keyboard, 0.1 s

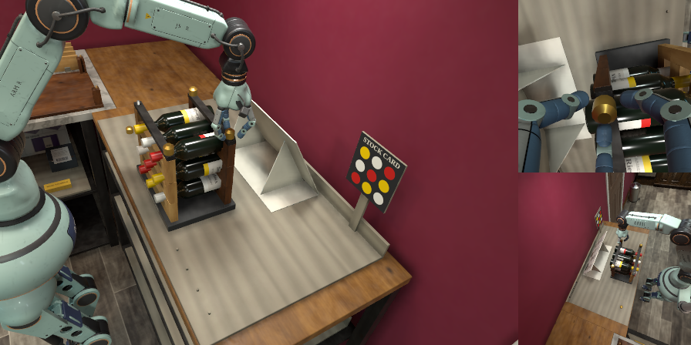R -17 568 823, 0 100 1, -99 0 17, 39, tips 0 -28 146, 24 13 146, -24 13 147. Base. Camera 868, 7 65 76, 99 -11 0

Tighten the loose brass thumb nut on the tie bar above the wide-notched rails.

> f1 q4
